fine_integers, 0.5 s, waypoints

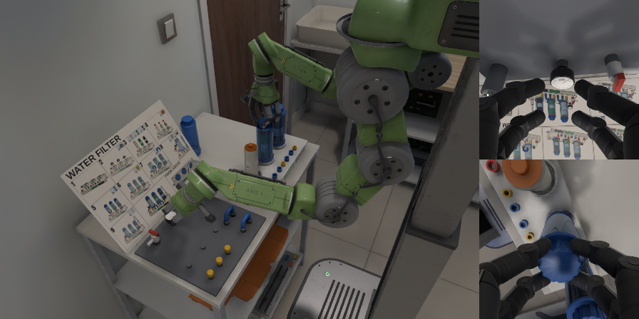R 432 -93 206, 0 -1 -100, 93 -37 0, 16, tips 20 -14 146, 18 18 146, -18 18 146, -18 -16 146. L 526 288 106, 56 -10 -82, 18 98 0, 28, tips 18 22 147, 18 -22 147, -18 -22 147, -18 22 147. Base. Camera -12 793 912, 40 -64 -66, -87 -49 -5
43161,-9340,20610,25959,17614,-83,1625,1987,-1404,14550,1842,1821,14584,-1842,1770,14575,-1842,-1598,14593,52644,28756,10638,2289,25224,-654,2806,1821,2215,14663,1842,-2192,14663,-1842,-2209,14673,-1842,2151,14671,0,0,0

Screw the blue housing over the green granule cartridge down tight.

43166,-9312,20741,28964,12211,-16,142,1688,1692,12752,2042,-2679,11484,-1642,-2730,11475,-1642,2902,11393,52660,28787,10618,2290,25226,-652,2844,1820,2228,14665,1842,-2221,14671,-1842,-2220,14670,-1842,2169,14674,15,11,2
